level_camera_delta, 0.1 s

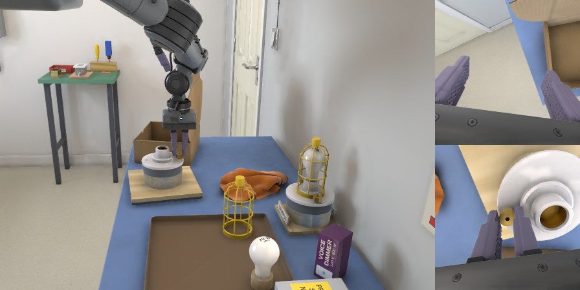R -102 433 1107, 0 100 0, -99 0 -16, 19. L -160 241 1553, 42 90 13, -39 31 -87, 94. Base. Camera 549, 1 35 94, 100 -3 0

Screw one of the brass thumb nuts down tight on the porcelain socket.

R500499500500551500492 L500500500 B500500500
